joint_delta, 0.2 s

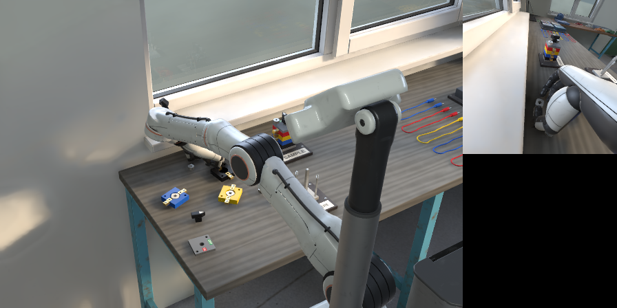R joints -9 60 50 -74 93 114, 841 -60 8, 36 -18 -91, -36 -93 4, 15, tips 24 41 155, 24 93 157, 9 62 105, -14 57 94, -30 55 85. Torso joints 348. Base. Camera -514 642 1128, 70 -41 -59, -50 -86 0

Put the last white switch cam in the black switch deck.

R500500500500500500494t501504500i501495500m500500500r500500500l500500500 B500500500
